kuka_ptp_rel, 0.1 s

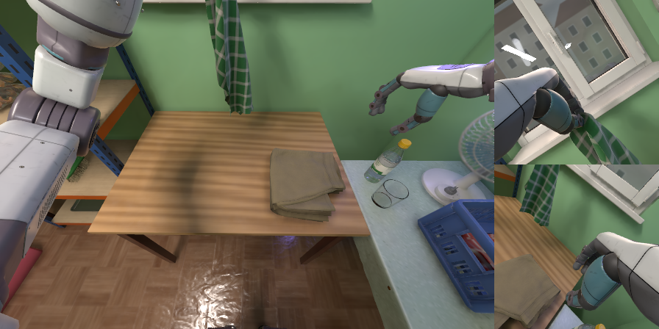R joints 95 92 -59 132 77 -53 27, 588 -361 1104, 17 6 -98, 93 33 18, 50, tips 21 23 153, 30 93 155, 6 94 155. L joints 102 24 -34 106 27 -85 34, 849 76 1392, 62 -11 -77, -76 13 -63, 0, tips 22 -45 154, 30 -65 155, 9 -64 155. Torso joints 438. Base. Head 0 52. Camera 211 0 1386, 62 0 -78, 0 -100 0

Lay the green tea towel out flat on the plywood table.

R: GRIP(50.4)
L: PTP_REL {A1 0.50, A2 0.49, A3 0.86, A4 0.14, A5 0.73, A6 0.56, A7 -0.75}
